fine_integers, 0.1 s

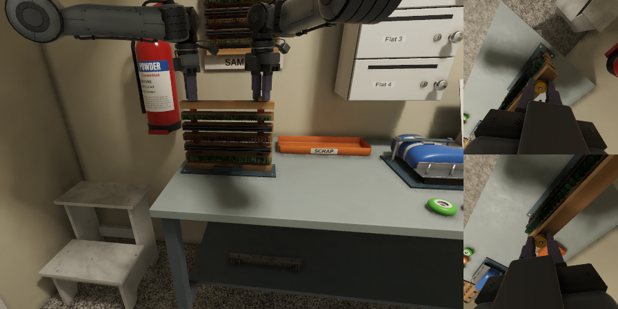R 233 -122 260, 0 0 -100, 61 79 0, 26. L 232 99 261, 0 0 -100, 88 47 0, 26. Base. Camera -514 -140 402, 90 14 -41, 14 -99 -3
23251,-12221,26000,10183,29714,-18,2610,23185,9856,26079,16163,26935,5,2623,0,0,0

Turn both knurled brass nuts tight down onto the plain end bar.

23251,-12236,26000,10313,29669,-18,1201,23191,9842,26086,16281,26864,5,1243,4,1,0
